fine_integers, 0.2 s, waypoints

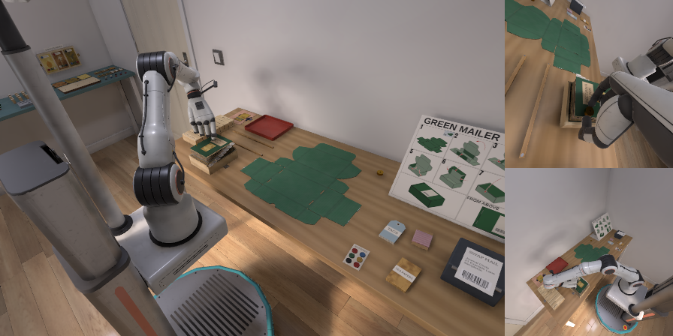R 492 317 88, 1 1 -100, -45 -89 -1, 14, tips 24 41 155, 25 89 156, 9 63 89, -15 61 79, -31 59 72. Base. Camera -175 -634 749, 55 58 -60, 67 -74 -10
49184,31684,8841,-30490,7188,-55,1368,2426,4137,15534,2523,8921,15592,914,6349,8936,-1457,6108,7920,-3107,5940,7199,0,0,0

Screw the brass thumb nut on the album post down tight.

49280,31417,8839,-31387,-266,-109,1466,2431,4082,15534,2423,9021,15592,914,6299,8962,-1357,6108,7920,-3207,5940,7199,1,-3,-1
